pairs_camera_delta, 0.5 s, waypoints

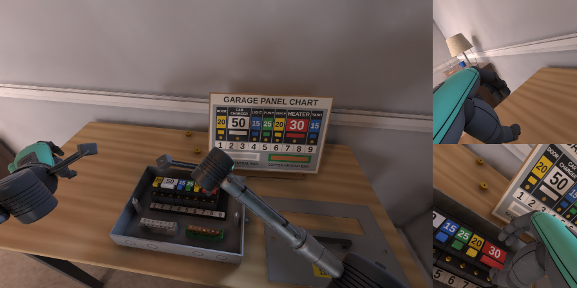R -15 113 549, -6 72 69, 16 -67 72, 44, tips 15 15 124, 24 74 126, 7 75 126, -10 43 56, -22 42 51. L -386 51 478, -20 29 94, 69 72 -7, 48, tips 15 -15 124, 24 -78 125, 6 -78 125, -10 -40 66, -21 -39 60. Base. Camera 554, 1 -75 -67

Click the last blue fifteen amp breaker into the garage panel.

R: position x=+98 y=-51 z=+8 rotation rx=+1.9 ry=-12.5 rz=-5.5 grip=+48 thumb thumb_x=+0 thumb_y=-23 thumb_z=+0 index index_x=+0 index_y=+27 index_z=+0 middle middle_x=+0 middle_y=+27 middle_z=+0 ring ring_x=+0 ring_y=-2 ring_z=+8 little little_x=+1 little_y=-2 little_z=+8 | L: position x=+0 y=+0 z=+0 grip=-1 thumb thumb_x=+0 thumb_y=+0 thumb_z=+0 index index_x=+0 index_y=+1 index_z=+0 middle middle_x=+0 middle_y=+0 middle_z=+0 ring ring_x=+0 ring_y=+0 ring_z=+0 little little_x=+0 little_y=+0 little_z=-1 | base forward=+0 left=+0 turn_left=+0.0
